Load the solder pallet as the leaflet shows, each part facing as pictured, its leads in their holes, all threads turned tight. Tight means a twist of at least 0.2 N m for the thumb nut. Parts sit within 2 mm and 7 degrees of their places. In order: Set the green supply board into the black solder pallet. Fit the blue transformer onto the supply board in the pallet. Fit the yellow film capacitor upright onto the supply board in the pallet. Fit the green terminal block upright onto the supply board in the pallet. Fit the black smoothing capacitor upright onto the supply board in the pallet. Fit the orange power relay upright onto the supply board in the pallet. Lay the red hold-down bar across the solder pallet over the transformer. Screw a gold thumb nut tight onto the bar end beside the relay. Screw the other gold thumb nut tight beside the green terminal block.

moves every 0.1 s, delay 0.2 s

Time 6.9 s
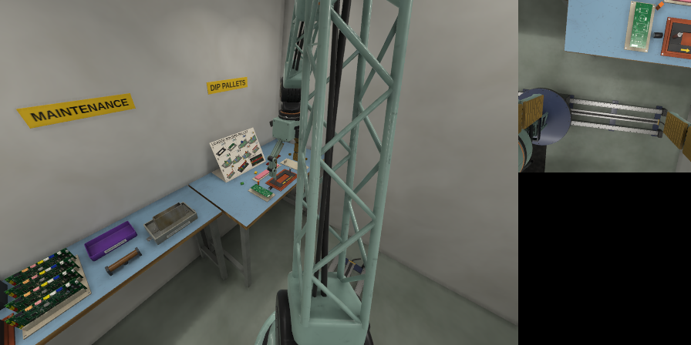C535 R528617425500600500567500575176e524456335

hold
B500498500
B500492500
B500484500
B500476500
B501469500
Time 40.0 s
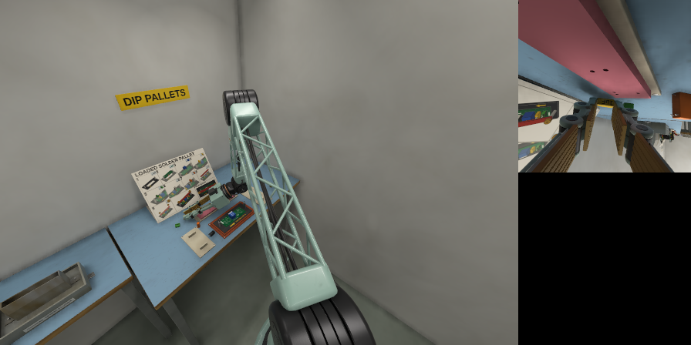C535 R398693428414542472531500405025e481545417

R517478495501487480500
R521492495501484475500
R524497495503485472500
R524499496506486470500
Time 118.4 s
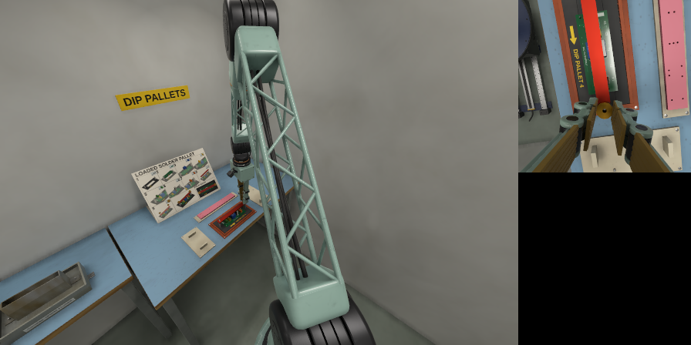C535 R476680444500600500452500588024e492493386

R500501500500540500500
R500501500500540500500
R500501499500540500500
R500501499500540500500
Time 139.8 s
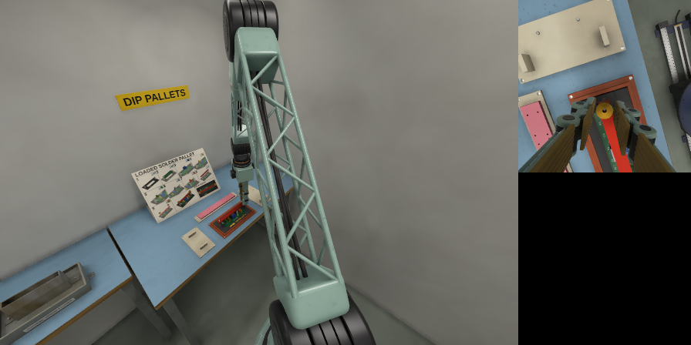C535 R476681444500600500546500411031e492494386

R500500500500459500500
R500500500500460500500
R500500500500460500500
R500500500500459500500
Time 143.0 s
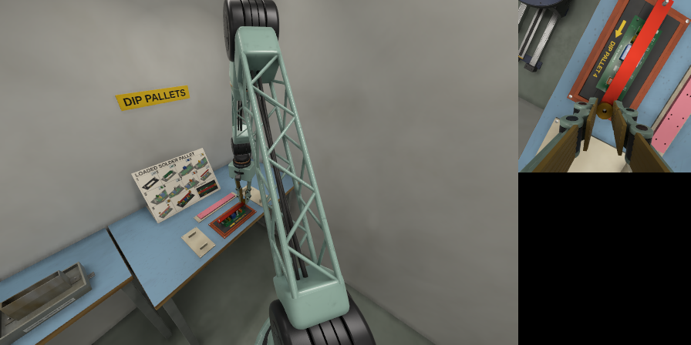C535 R476680443499600501407499538024e492494386

R500500500500541500494
R500500500499541500500
R500500500499541500500
R500500500500541500500
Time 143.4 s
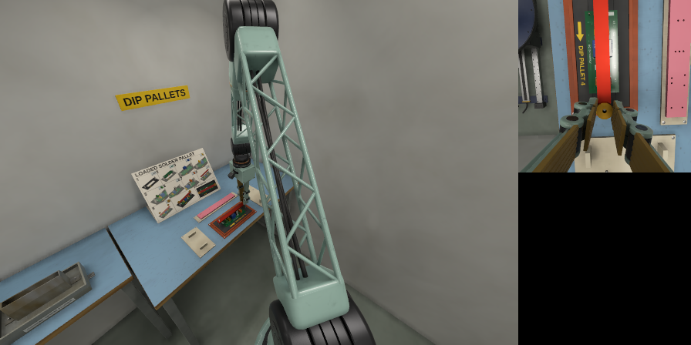C535 R476680443500600501443499582024e492494386

R501500500500540500500
R500500500500540500500
R500500500500541500500
R500500500500541500500
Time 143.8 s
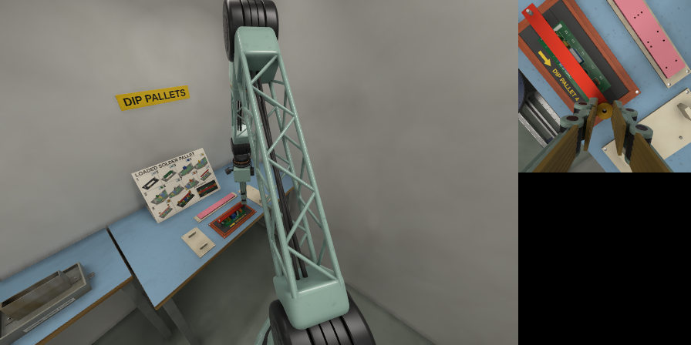C535 R476681443500600501501499600024e492494386

R500500500500540500500
R500500500500540501500
R500500500500541501500
R500500500500541500500
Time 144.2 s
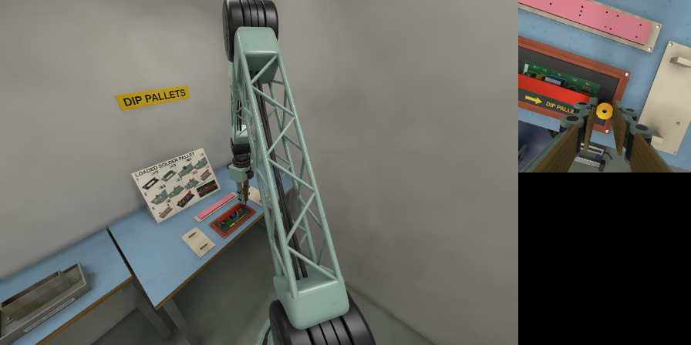C535 R476681444500600500558499581024e491494386

R500500500500541500500
R500500500500541500500
R500500500500541500500
R499500500500540501500
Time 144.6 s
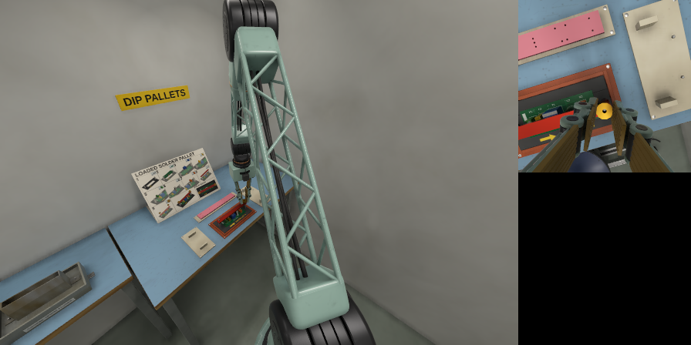C535 R476681444500600501594500533024e491494386

R500500499500540501500
R499500499500540501500
R499500499500541501500
R499500499500541501500
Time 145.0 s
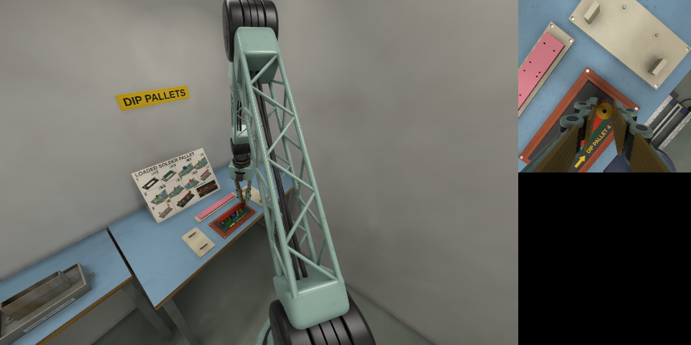C535 R476681444500600501596500473024e491494386

R500500499500541501500
R500500499500541501500
R500500499500541501500
R499500499500541501500
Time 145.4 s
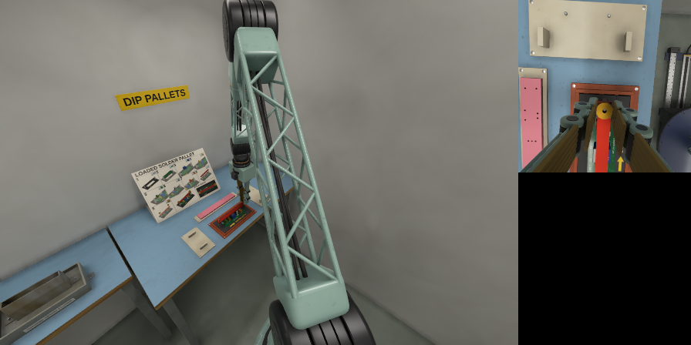C535 R476681444500600500563500423024e491494386

R499500499500540501500
R500500499500540501500
R500500500500541501500
R500500500500541500500
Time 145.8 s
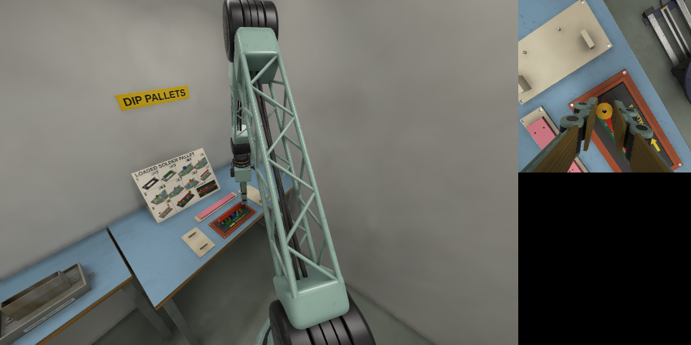C535 R476681444500600500515500401024e491494386

R499500500500541500500
R499500500500541500500
R500500500500540500500
R500500500500540501500
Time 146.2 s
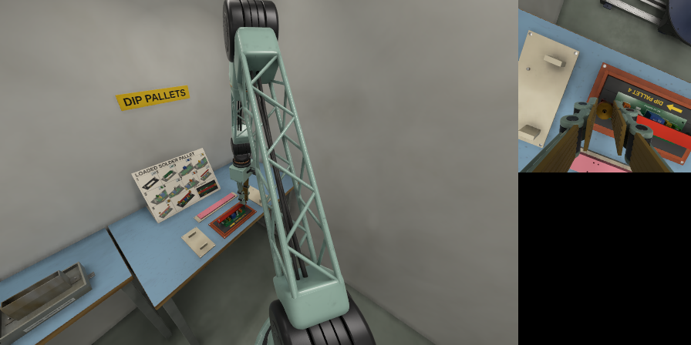C535 R476681444500600500449500414024e491494386

R500500500500536500500
R500500500500521500500
hold
hold
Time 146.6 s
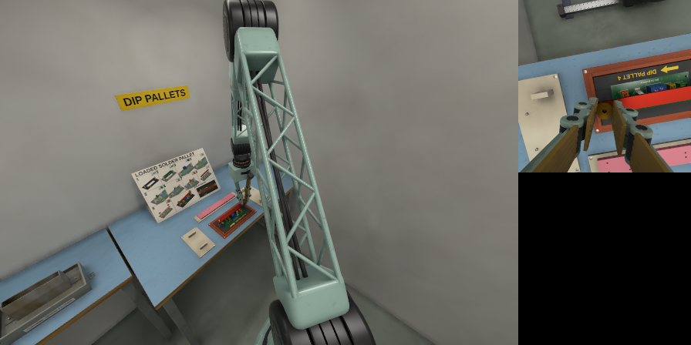C535 R476681444500600500412500453024e492494386

R500500500500498500510
R500500500500494500507
R500500500500481500500
R500500500500467500500
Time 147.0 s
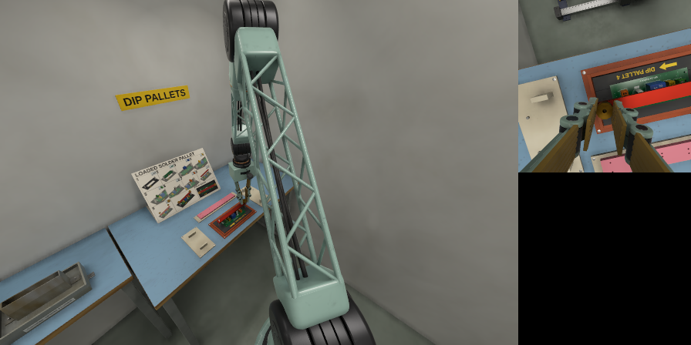C535 R476681444500600500412500453030e492494386

R500500500500460500500
R500500500500459500500
R500500500500459500500
R500500500500459500500
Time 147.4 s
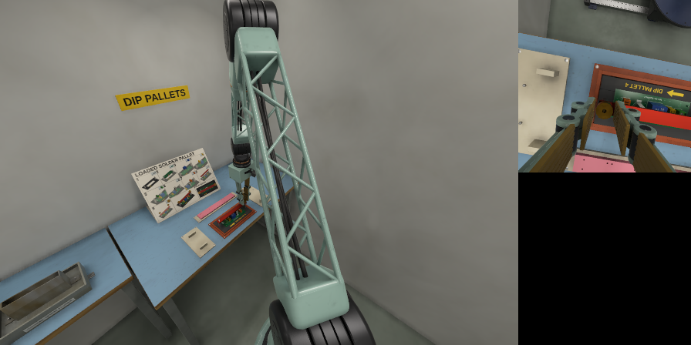C535 R476681444500600500444500417031e492494386

R500500500500459500500
R500500500500460500500
R500500500500460500500
R500500500500459500500
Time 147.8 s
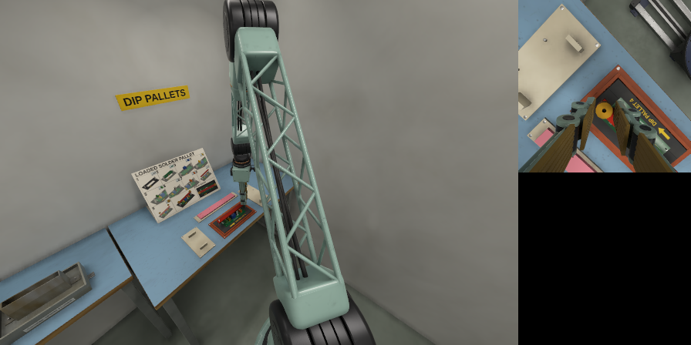C535 R476681444500600500502500400031e492494386

R500500500500459500500
R500500500500460500500
R500500500500460499500
R500500500500459499500
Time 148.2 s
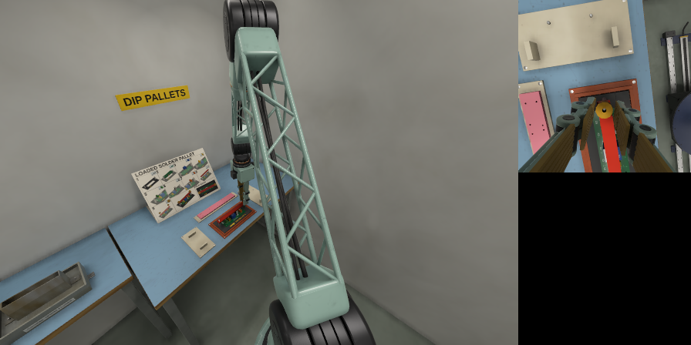C535 R476681444500600500559500419031e492494386

R500500500500459500500
R500500500500459500500
R500500500500460500500
R500500500500460500500
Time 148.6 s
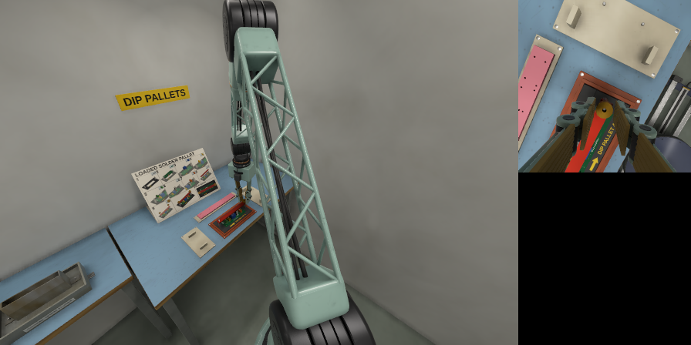C535 R476681444500600500595500468031e491494386

R500500500500459500500
R500500500500459500500
R500500500500460500500
R500500500500460500500
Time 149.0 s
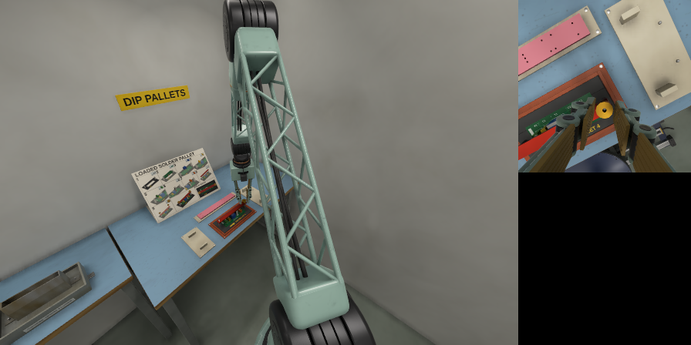C535 R476681444500600500596500528031e491494386

R500500500500460500500
R500500500500459500500
R500500500500459500500
R500500500501460500500
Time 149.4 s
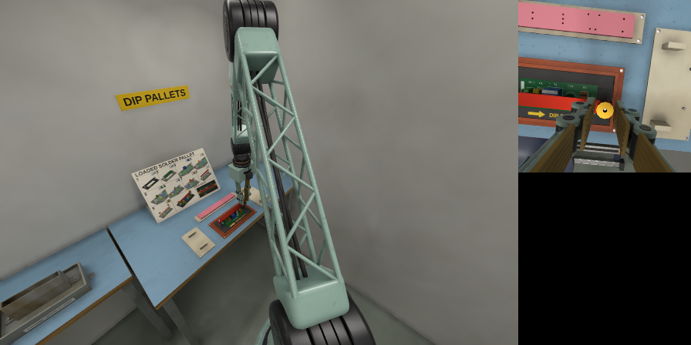C535 R476681444500600500563500578031e492494386

R500500500501460500500
R500500500500459500500
R500500500500459500500
R500500500500460500500
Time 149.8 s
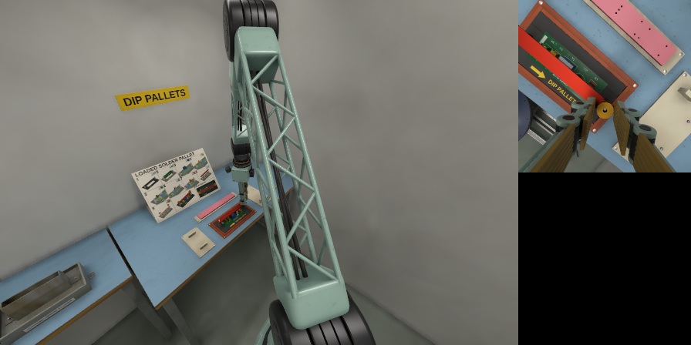C535 R476681444500600501507499600031e492494386

R500499500500460500500
R500500500500459499500
R501500500500459499500
R500500500500460500500
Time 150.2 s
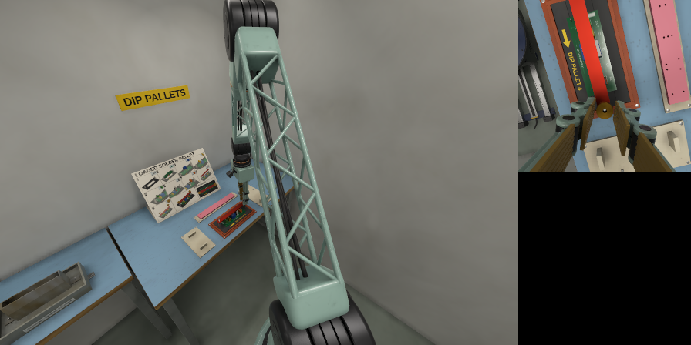C535 R476681443499600500455499589031e492494386

R500500500500460500500
R500500500500465500500
R500500500500480500500
hold
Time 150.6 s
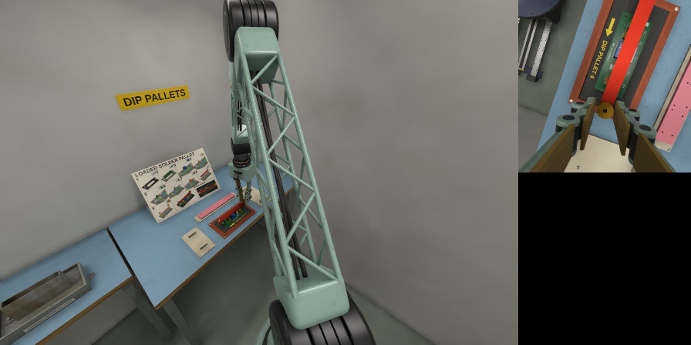C535 R476681443500600500409500541031e492494386

hold
R500500500500502500489
R500500500500505500500
R500500500500519500500
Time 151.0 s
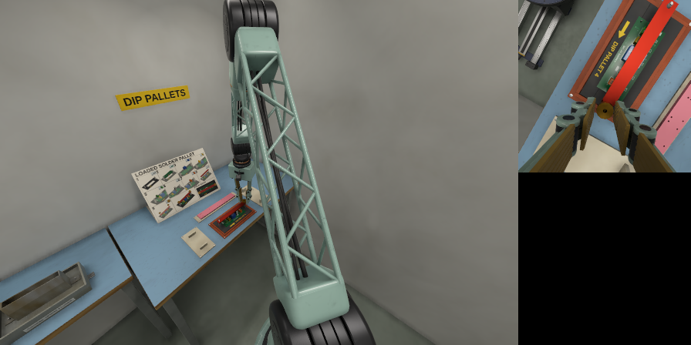C535 R476681443500600500405500531031e492494386

R500500500500534500500
R500500500500541500500
R500500500500541500494
R500500500500541500500
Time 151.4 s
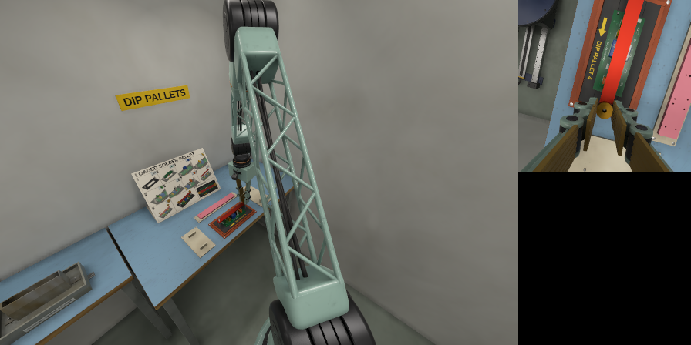C535 R476681443500600500422500562024e492494386

R500500500500541500500
R500500500500541501500
R500500500500541501500
R500500500500541500500
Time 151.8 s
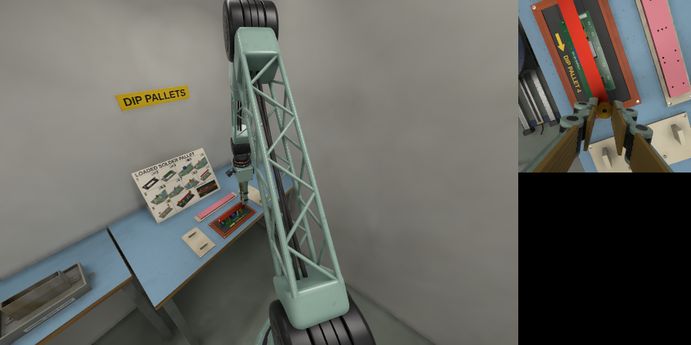C535 R476681444500600500472500596024e491494386

R500500500500540500500
R500500500500540500500
R500500500500541500500
R500500500500541500500
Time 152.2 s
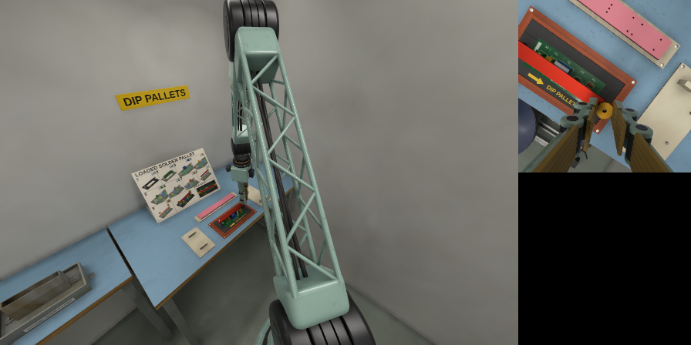C535 R476681444500600500532500595024e492494386

R500500500500541500500
R500500500500541500500
R499500500500541500500
R499500500500540500500
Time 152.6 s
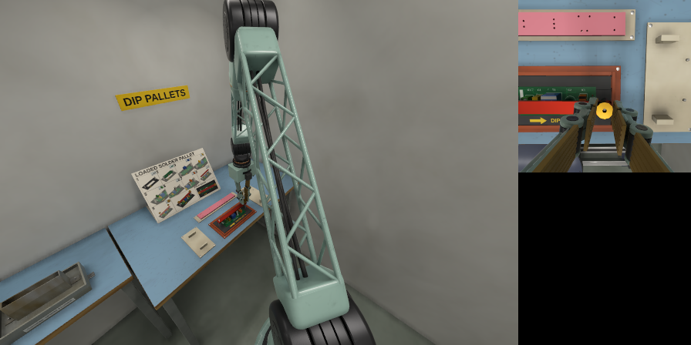C535 R476681444500600501581500559024e492494386

R500500500500540500500
R500500499500541501500
R500500499500541501500
R500500500500541501500
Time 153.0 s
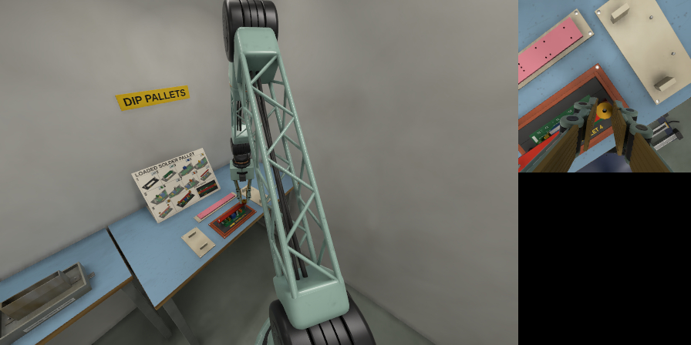C535 R476681444500600500600500502024e491494386

R500500500500541501500
R500500500500537501500
R499500500500522500500
hold
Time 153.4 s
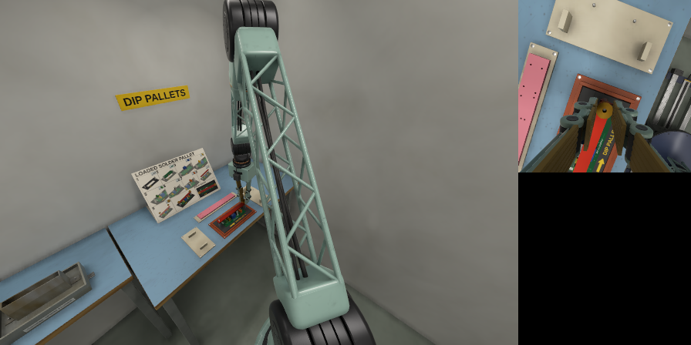C535 R476681444500600500584500446025e491494386

hold
R500500500500501501492
hold
hold
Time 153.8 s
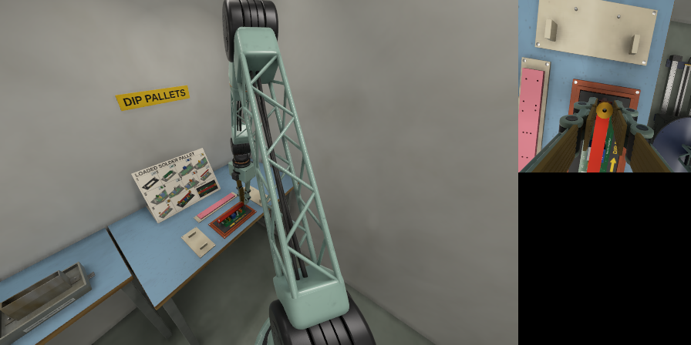C535 R476681444500600500577500436025e491494386

R500500500500515500500
R500500500500527500500
R499500500500521500500
hold
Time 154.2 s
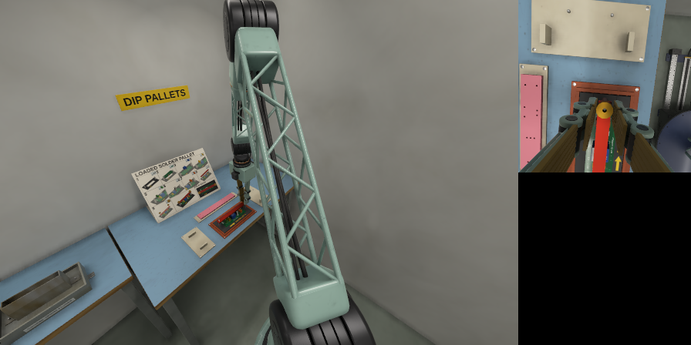C535 R476681444500600500567500426026e492494386

hold
R500500500
R500500500500501500511
hold
hold
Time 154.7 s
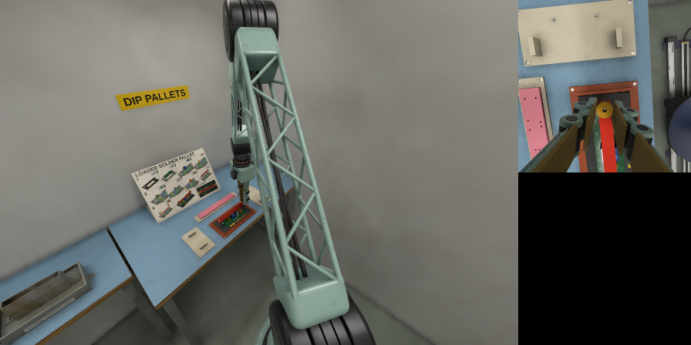C535 R476681443500600500558500418026e492494386

hold
hold
hold
R500499500
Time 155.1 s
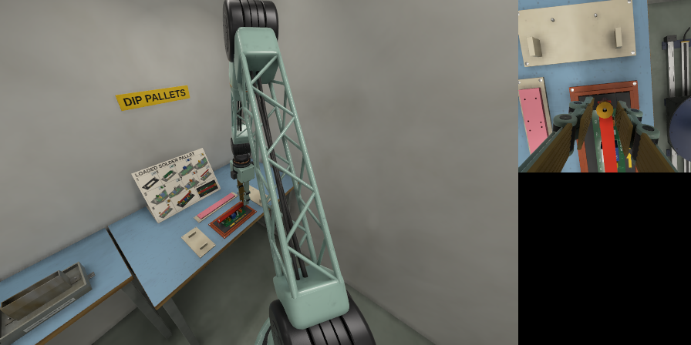C535 R476681443500600500557500418037e491494386

R501490501500499500500
R504482505500497500500
R516487519500490500500
R528500536500482500500
R536511545499477500500
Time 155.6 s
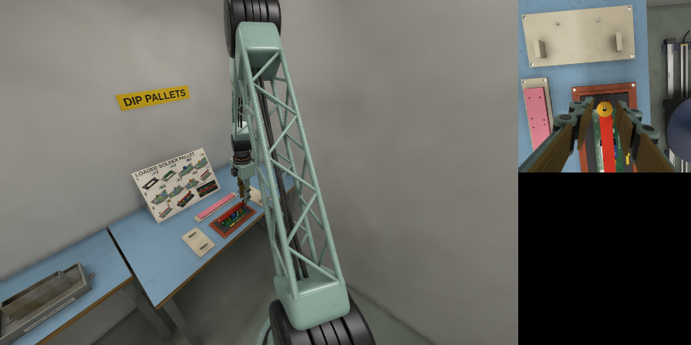C535 R477676445500600501560500420037e493492384

R538514548500476500500
R539515549501475500500
R539516549502475499500
R540515549502475499500
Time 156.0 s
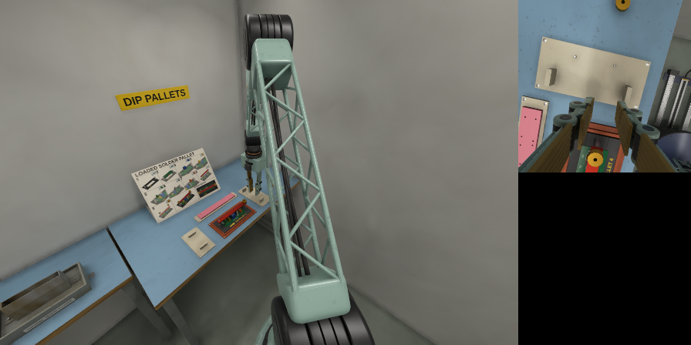C535 R492680464499600499583500444037e502499393

R539515549502475499500
R538514547502476499500
R534514542502478499500
R526511533503483499500
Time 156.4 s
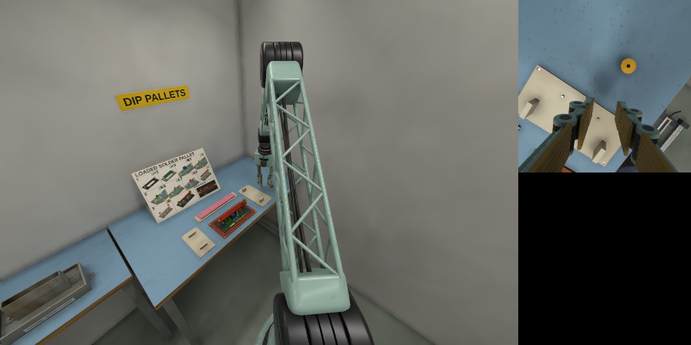C535 R509686485499600498598500479037e513513405

R519508523503489499500
R509503512503494499500
hold
R500500500
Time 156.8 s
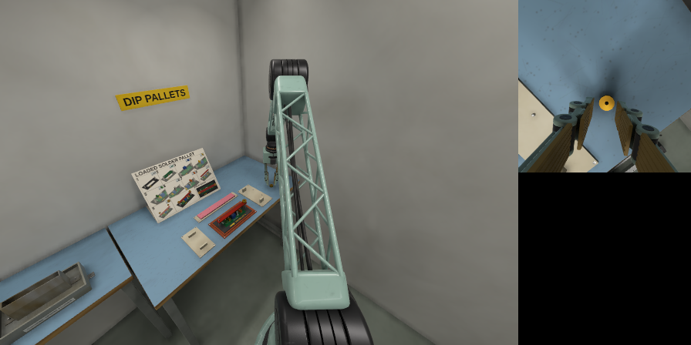C535 R519690497500600498600501501037e520523413

hold
R500502500
R500506500500497500500
R500511501500494500500
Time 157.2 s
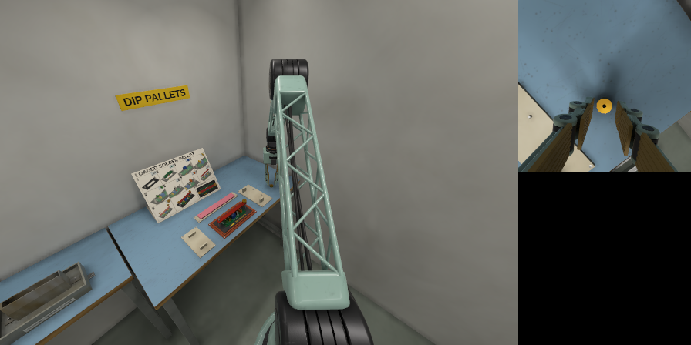C535 R519690497500600500600500502037e520523412

R500512501
R500510500
hold
R500502500
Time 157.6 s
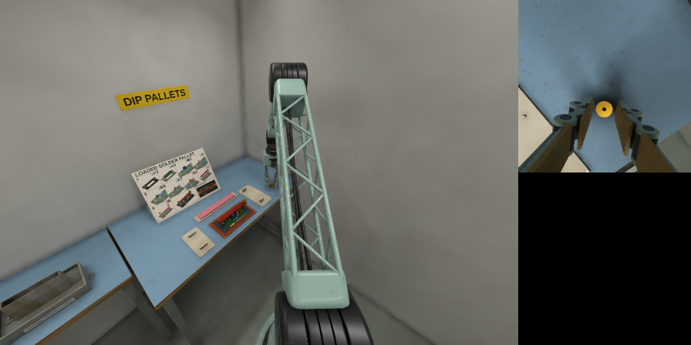C535 R519694498500600500600500507037e520526414

hold
hold
R500501500500499500484
hold
R500500500500500500500
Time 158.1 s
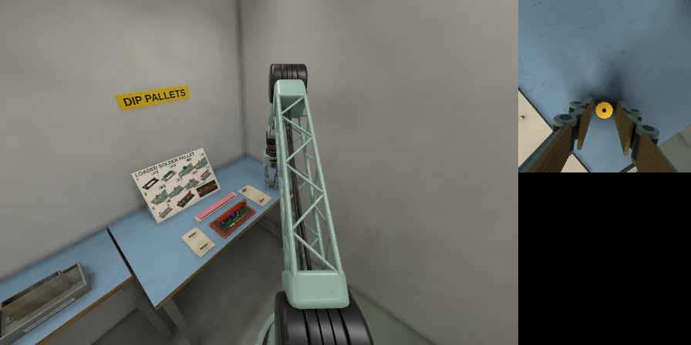C535 R519695498500600500600500507037e520526414

hold
hold
hold
R500498500
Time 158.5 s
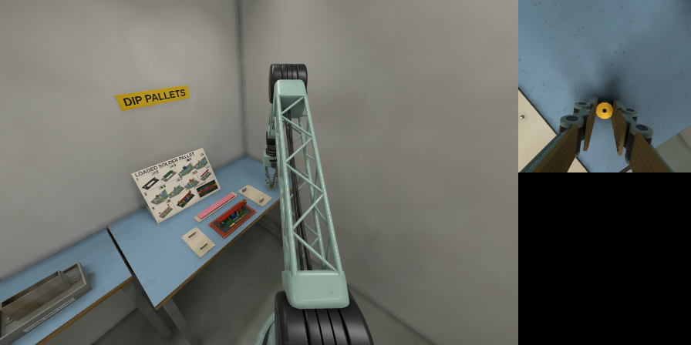C535 R519695498500600500600500508024e520526414

R499490499500499500494
R497481497500497500500
R490475488500488500500
R482476478499477500500
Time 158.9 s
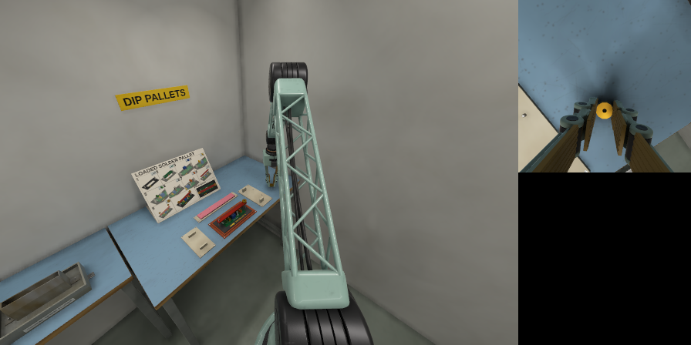C535 R519692497500600500600500509024e520525413

R476478470499469500500
R473479468499466500500
R472481467499465500500
R472483466498464500500
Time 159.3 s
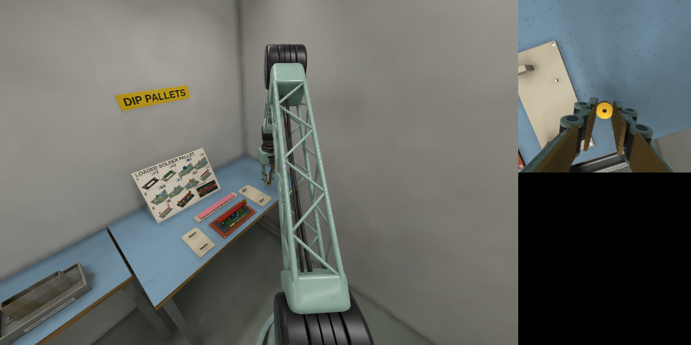C535 R511682487500600502590499544024e516514406

R472487466497463500500
R472489466498463500500
R472492466498464500500
R472494465498464500500
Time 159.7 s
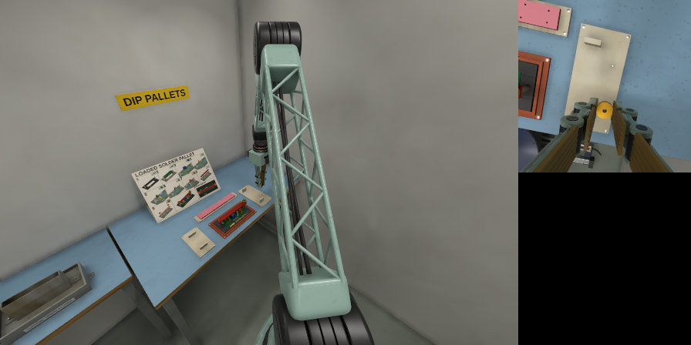C535 R499676473500600502554498584024e509502397

R471497466498463500500
R471499465498463500500
R472499466499463501500
R472499466498464501500
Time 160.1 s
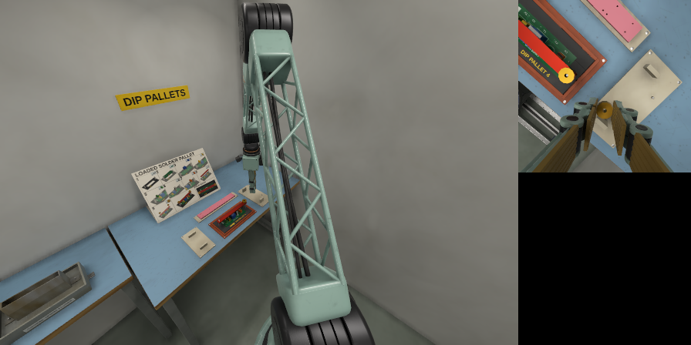C535 R487674458501600501502499600024e501495389

R472500466498464501500
R471501465498463500500
R472502465499463500500
R472502466499463501500
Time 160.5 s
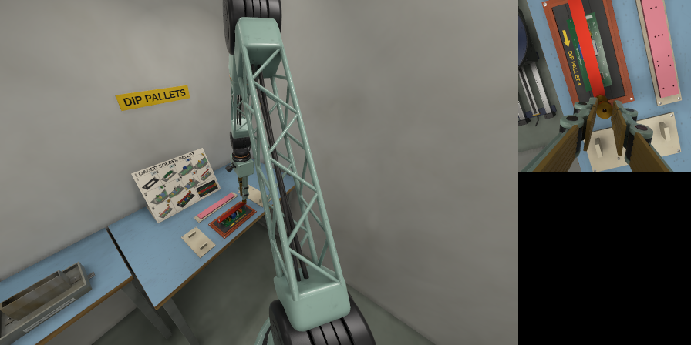C535 R475674444501600501450499586024e493490382

R472502466498464501500
R472503466498464501500
R471504465498464500500
R472504466499464501500
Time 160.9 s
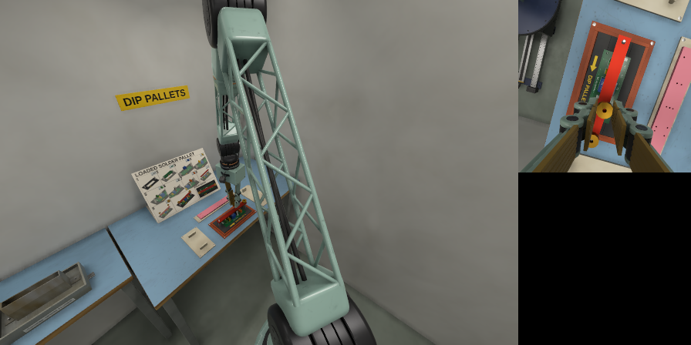C535 R462674429501600501412500547024e484487376

R473504468499466501500
R477503471498469501500
R482502478498476501500
R488501485499484501500
